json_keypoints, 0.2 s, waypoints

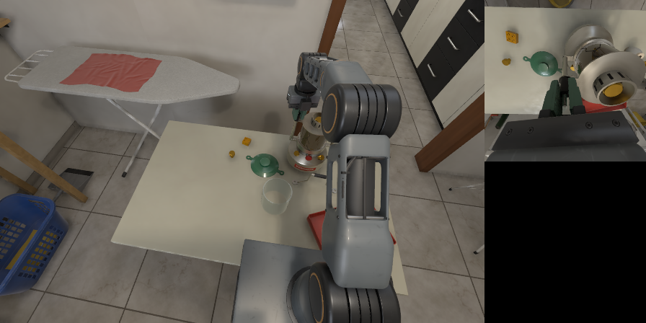R 627 68 244, 0 0 -100, 19 -98 0, 14. Base. Camera 11 177 812, 56 8 -83, 15 -99 0
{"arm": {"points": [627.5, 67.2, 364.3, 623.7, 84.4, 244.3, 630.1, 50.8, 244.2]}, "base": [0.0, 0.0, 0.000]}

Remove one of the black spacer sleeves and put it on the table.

{"arm": {"points": [627.4, 67.3, 381.2, 625.0, 77.7, 261.2, 628.8, 57.6, 261.1]}}
